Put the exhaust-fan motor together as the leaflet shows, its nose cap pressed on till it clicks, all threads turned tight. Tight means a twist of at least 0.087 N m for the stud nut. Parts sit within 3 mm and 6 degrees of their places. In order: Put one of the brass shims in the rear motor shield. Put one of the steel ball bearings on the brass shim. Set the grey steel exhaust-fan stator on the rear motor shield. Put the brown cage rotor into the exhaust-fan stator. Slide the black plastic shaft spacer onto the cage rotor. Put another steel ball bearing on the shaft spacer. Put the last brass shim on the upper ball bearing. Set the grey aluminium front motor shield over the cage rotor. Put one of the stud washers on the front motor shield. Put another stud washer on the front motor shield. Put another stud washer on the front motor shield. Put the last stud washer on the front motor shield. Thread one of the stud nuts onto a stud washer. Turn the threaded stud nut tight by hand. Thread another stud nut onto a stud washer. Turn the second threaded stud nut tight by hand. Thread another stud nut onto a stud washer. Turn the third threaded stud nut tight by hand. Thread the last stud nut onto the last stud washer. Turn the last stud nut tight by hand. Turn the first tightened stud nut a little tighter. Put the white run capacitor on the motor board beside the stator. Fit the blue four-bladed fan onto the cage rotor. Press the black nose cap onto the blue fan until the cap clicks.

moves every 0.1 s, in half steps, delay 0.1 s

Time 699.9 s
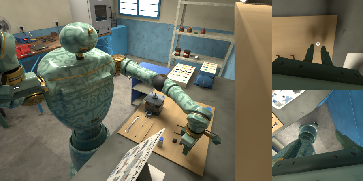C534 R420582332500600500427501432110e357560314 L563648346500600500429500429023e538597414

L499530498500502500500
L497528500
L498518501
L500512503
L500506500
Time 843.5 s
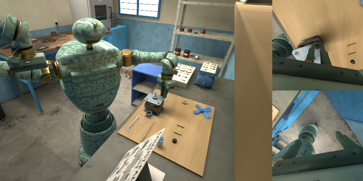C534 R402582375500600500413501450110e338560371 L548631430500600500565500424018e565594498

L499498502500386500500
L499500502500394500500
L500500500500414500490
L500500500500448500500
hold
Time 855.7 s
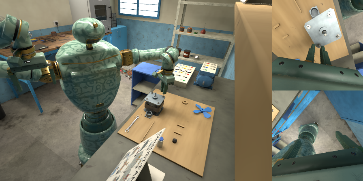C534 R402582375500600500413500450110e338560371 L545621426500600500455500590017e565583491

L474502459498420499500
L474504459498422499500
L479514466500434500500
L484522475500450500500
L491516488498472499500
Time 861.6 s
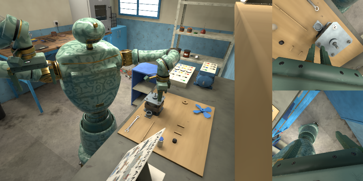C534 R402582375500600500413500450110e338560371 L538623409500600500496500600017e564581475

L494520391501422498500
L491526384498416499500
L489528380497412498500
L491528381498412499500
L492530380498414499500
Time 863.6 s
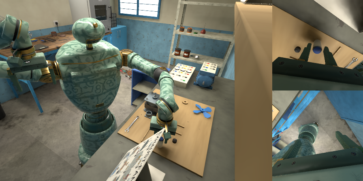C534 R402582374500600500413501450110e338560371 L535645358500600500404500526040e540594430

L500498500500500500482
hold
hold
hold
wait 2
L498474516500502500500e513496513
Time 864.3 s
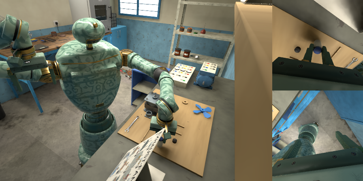C534 R402582374500600500413501450110e338560371 L535645358500600500404500526027e540594430

L493450535500504500500
L488446561500508500500
L485452582500512500500
L483456593502514501500
L482454595503512502500
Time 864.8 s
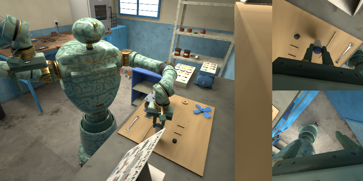C534 R403582375500600500413501450110e338560371 L532632375501600499406501535027e552589444

L482454595503512502500
L482454595502514501500
L482456595502514501500
L483458593503512500500
L484468586504512501500
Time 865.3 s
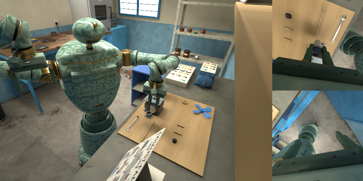C534 R402582375500600500413501450110e338560371 L526619403501600499412501547027e561584462

L485486572503510502500
L491530544502506501500
L496570518e508546516
L499576504e504550505
L499558502
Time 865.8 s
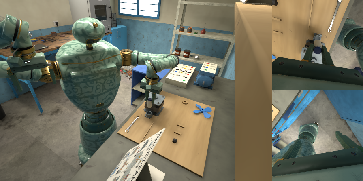C534 R403582374500600500413501450110e338560371 L525632411500600500413500550027e563590470

L499530502
L499508502
hold
hold
L500502500
L502506501
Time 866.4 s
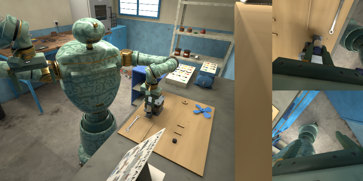C534 R402582375500600500413501450110e338560371 L525635411500600500413500550027e563593470

L502510501
L502510501
L502510501
L502510501
L500510500
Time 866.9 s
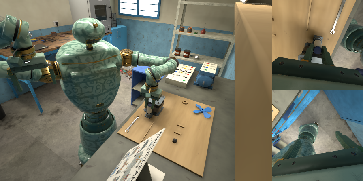C534 R402582375500600500413501450110e338560371 L526638411500600500413500550027e564594471

L499510502
L499510502
L499508502
L500510500
L500510500
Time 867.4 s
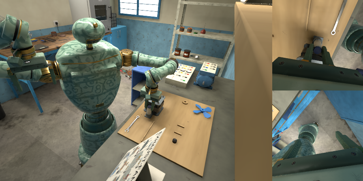C534 R402582375500600500413501450110e338560371 L525641411500600500413500550027e564596471

L500510500
L499510502
L499510502
L500508500500500500510
hold
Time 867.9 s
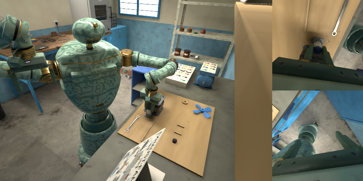C534 R402582375500600500413501450110e338560371 L525644411500600500413500550032e563598471

hold
hold
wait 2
L500460503
L503424502
L516416502500498500500
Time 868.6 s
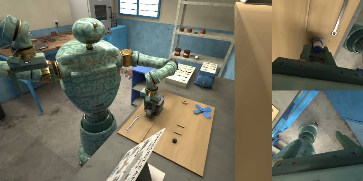C534 R403582374500600500413501450110e338560371 L526636411500600500413500550037e564593471

L536428505500496500505
L565452510500492500500
L590478514500490500500
L600498515501488498500
L603508514501488498500
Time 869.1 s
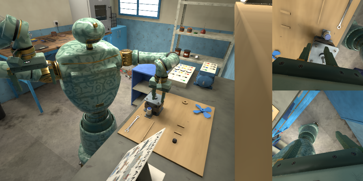C534 R403582375500600500413501450110e338560371 L542625413500600499410500544042e565587481

L605518516501488498500
L605526516501488498500
L606530517500488497500
L606532517500488497500
L606532517498488499500
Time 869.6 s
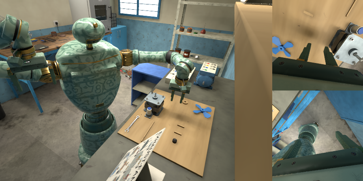C534 R402582375501600500413501450110e338560371 L573632418500600500406500533042e565588488

L606530517500486497500
L605530516500486497500
L605532516501488498500
L606532514501488498500
L601532513500488497500
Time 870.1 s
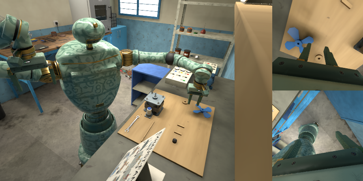C534 R402582375501600500413501450110e338560371 L600639422499600500402499522042e565591483

L573538511500492497500
L541540506501496496500
L520526503
L507510501500500497500
hold
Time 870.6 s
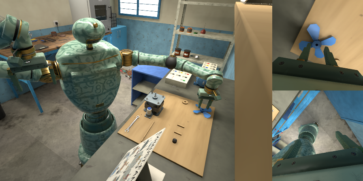C534 R403582375500600500413501450110e338560371 L614647424500600500401500517042e565593476

hold
L498508499
L500516497500502500500
L500516497
L500510500
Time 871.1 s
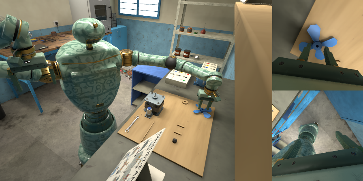C534 R403582375500600500413501450110e338560371 L614650423500600500402500517042e564595476

L500506500
L500504500
hold
L497502500
L499500502500500500482
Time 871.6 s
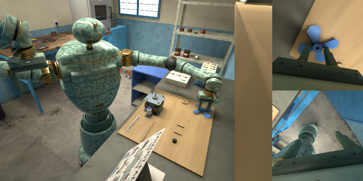C534 R403582375500600500413501450110e338560371 L614652423500600500402500517042e564595476

hold
hold
hold
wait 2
L487474500500496500500
L470450502500492500500
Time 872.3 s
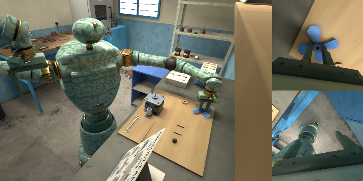C534 R403582375500600500413500450110e338560371 L614651423500600500401500517029e565594477

L446448504500486500500
L422454505500478500500
L412458505499476502500
L409458506500474503500
L408456504500474503500
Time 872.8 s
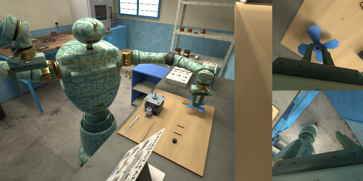C534 R403582375500600500413501450110e338560371 L595638424501600499400501500029e565590491

L409456506500474503500
L409458506500474503500
L408458504499474502500
L408456504500474500500
L407456506502474501500
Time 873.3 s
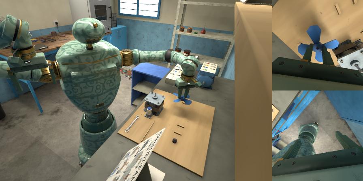C534 R403582375500600500413500450110e338560371 L571627425501600499403501475029e565588495

L408456504500476503500
L408458504500476503500
L409460506500474503500
L411464504500474503500
L419478503500478503500
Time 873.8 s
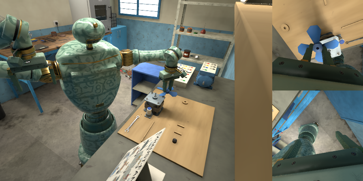C534 R402582375500600500413500450110e338560371 L544615427501600500413500450029e565585491

L434490504502482501500
L463498502502490501500
hold
L499498502499500502500
L499498502
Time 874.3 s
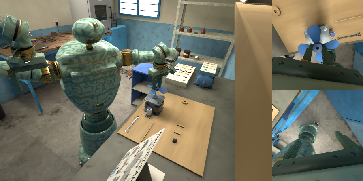C534 R403582375500600500413500450110e338560371 L535614427500600500418500443029e565585487

hold
L500502500
L498512499504500501500
L497522500508498503500
L497522500
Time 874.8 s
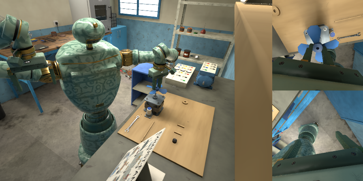C534 R402582375500600500413501450110e338560371 L535616427499600503418501443029e565586486

L497516500
L499512502
L500512500
L500518500
L500524500
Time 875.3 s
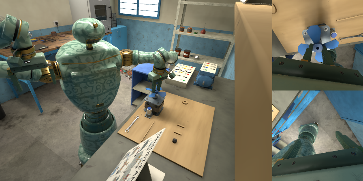C534 R402582375500600500413501450110e338560371 L534621427499600503418501443029e565589486

L499522502
L499516502
L500510500
L500506500500500500513
hold
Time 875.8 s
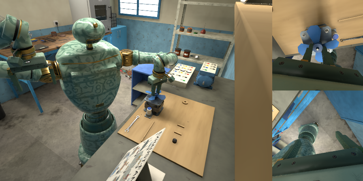C534 R402582375500600500413501450110e338560371 L535625427499600503418501443030e565591487

hold
hold
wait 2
L498468499
L502440491
L511456463500502500500
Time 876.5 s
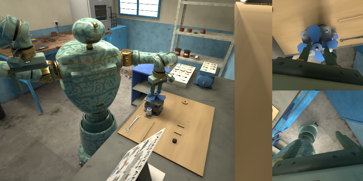C534 R403582375500600500413500450110e338560371 L535621426499600503418501443042e565588485

L522490433500504500490
L529514414498504499500
L530524409498504499500
L530534409497504498500e488518435
L529542411497504498500
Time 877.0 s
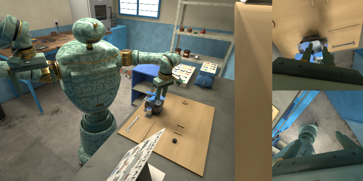C534 R403582375500600500413500450110e338560371 L541620406498600503416500445032e563588468

L529548411
L529550411497504498500
L529550411
L529550411497504498500
L529550411495504496500
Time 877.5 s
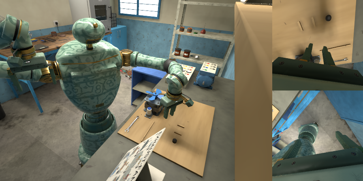C534 R402582375500600500413500450110e338560371 L549633382499600502415500448032e555592449

L527550417495504496500
L521548438
L514546460497502498500
L506530482
hold
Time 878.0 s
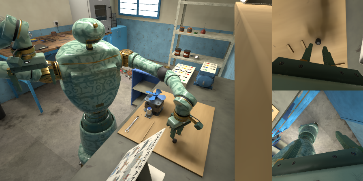C534 R402582374500600500413500450110e338560371 L555646365500600501413500450032e545596436

hold
hold
L500514500
L500528500
L499526502
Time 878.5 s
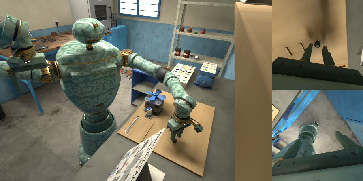C534 R402582375500600500413501450110e338560371 L555649364501600500413501450032e545598436

L499518502
L499512502
L500508500
L500504500
L499502502
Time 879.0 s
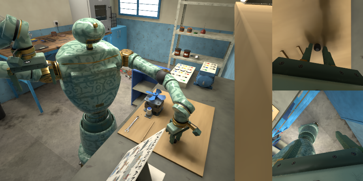C534 R402582374500600500413501450110e338560371 L555653364501600500413501450032e545600436

hold
hold
L502498501499500502468
hold
L500500500500500500500
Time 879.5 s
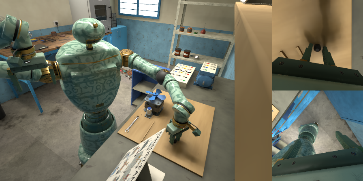C534 R402582374500600500413501450110e338560371 L555653365500600500413500450021e545600436

hold
hold
hold
L496474512
L492448527
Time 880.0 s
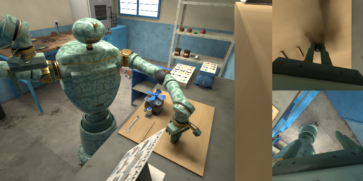C534 R402582374500600500413501450110e338560371 L555653365500600500413500450021e546600437

L485440549e537482547
L476446570
L474448579
L473448583
L473446583
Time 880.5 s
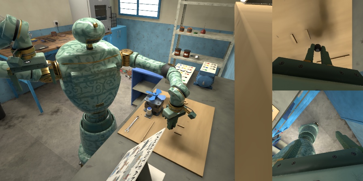C534 R403582374500600500413501450110e338560371 L549637383501600499413500451021e558595454

L473446583
L473446583
L473448583
L472448582
L472452582
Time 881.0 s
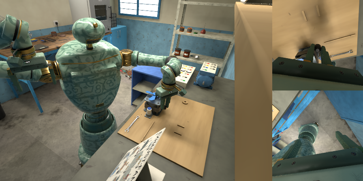C534 R402582375500600500413501450110e338560371 L542624403501600499413500451021e563588471

L472458585
L472466588
L474478579
L479490562
L487496536
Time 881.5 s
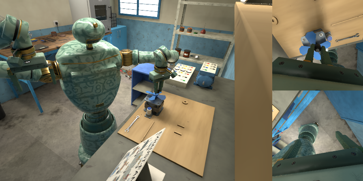C534 R402582375500600500413501450110e338560371 L535615424501600499413501451021e565586486

hold
hold
hold
L504510501
L506522499499500502500
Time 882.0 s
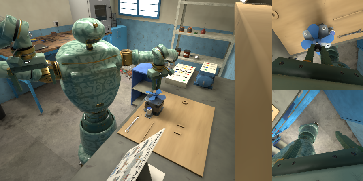C534 R402582375500600500413501450110e338560371 L534615427501600500413501451021e565586487

L504524501
L502518501
L499512502
L499510502e500512497
L500510500
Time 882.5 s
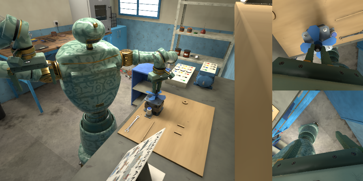C534 R402582375500600500413501450110e338560371 L535621427500600500413500451021e565590488

L500508500
L500508500
L499506502
L499506502
L500508500
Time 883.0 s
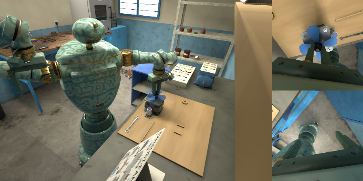C534 R402582375500600500413501450110e338560371 L535623427500600499413500450021e565591489

hold
L500508500
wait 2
L500504500
L500500500
L500498500
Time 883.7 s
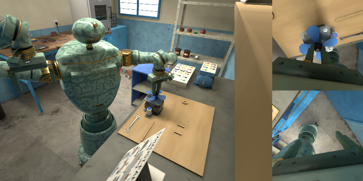C534 R402582375500600500413501450110e338560371 L535623427500600500413500450021e565591488

L500496500
hold
hold
hold
hold
hold
L499498502
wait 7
L499500502500500500519
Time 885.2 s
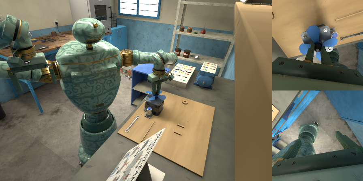C534 R403582375500600500413501450110e338560371 L535623427500600500413500451021e565591489

hold
hold
L500498500
L500494500
L500474500
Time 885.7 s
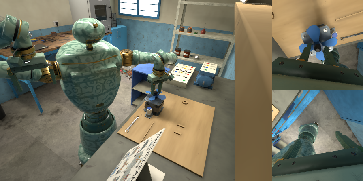C534 R403582375500600500413501450110e338560371 L535622427500600500413500451040e565590488

L502452501
L505440504
L511436509
L528440517
L545446527501500498500
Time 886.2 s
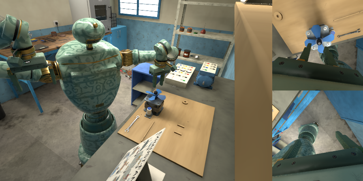C534 R402582374500600500413501450110e338560371 L538607429500600499413499451040e565582489

L562458538
L572470544e488476561
L571480543e487478556
L557488534e490488543
L531496519
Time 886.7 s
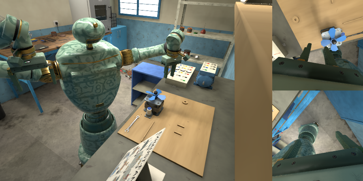C534 R402582375500600500413501450110e338560371 L555599439499600499413499451040e562577504

hold
L500500500
hold
hold
hold
